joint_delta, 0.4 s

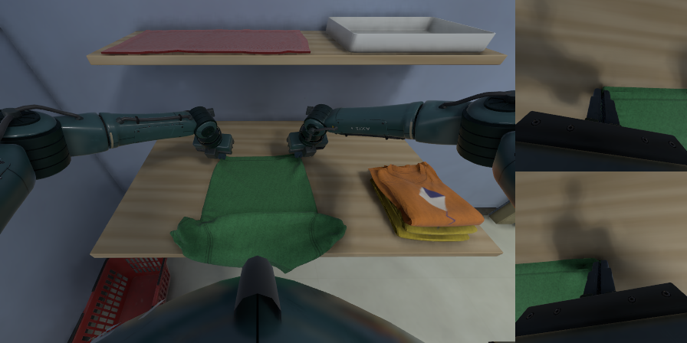R joints 92 23 -116 70 -99 48 -133, 648 -144 809, 44 6 -90, 15 -99 1, 3. L joints 87 23 -107 70 74 -52 47, 644 125 805, 44 -7 -90, -16 -99 1, 4. Torso joints 329. Base. Head 0 45. Camera 111 0 1259, 71 0 -71, 0 -100 0

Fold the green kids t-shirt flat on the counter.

R490492504472493478484502 L492489507467495519479496 B500500500
